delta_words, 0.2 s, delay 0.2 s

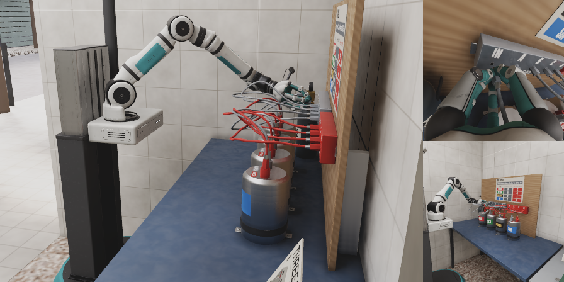R 401 339 1671, 81 25 -53, -57 51 -64, 12, tips 0 -7 146, 11 -3 147, 14 11 146, -11 13 146, -10 -1 147. Base. Camera 635, 0 29 96, 100 0 0

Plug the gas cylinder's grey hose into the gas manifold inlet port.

R right 11 up 2 away 1 ccw 1 close 12t500512493i484505490m483485486r515485487l517504489 B500500500
